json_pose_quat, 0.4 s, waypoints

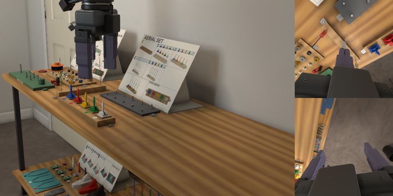R 522 -226 1099, 0 0 -100, 0 -100 0, 94. L 35 532 958, 0 0 -100, 16 -99 0, 0. Base. Camera 928 -904 1268, -38 88 -29, 92 40 2
{"right": {"position": [0.522, -0.226, 1.099], "rotation": [0.000, 1.000, 0.000, 0.000], "gripper": 0.094}, "left": {"position": [0.035, 0.532, 0.958], "rotation": [0.000, 0.997, 0.078, 0.000], "gripper": 0.000}, "base": [0.000, 0.000, 0.000]}

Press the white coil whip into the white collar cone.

{"right": {"position": [0.522, -0.226, 1.100]}, "left": {"position": [0.129, 0.423, 0.986]}}
